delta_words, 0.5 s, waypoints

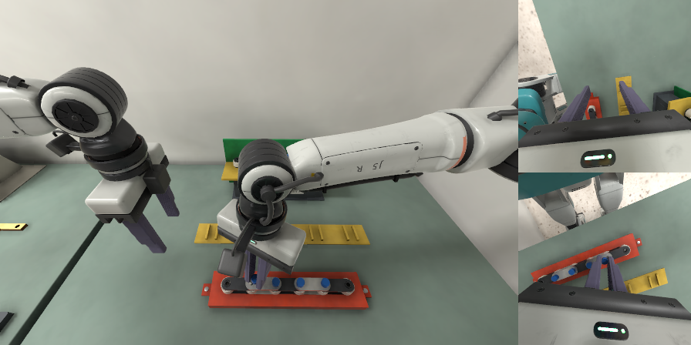R -7 407 138, -5 99 -11, -86 1 50, 15. L -189 346 209, 0 100 0, 0 0 100, 70. Base. Camera 488, 0 68 74, 100 0 0

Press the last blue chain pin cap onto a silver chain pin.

R left 9 down 4 away 1 tipleft 1 close 15 L right 0 tipaway 0 B500500500
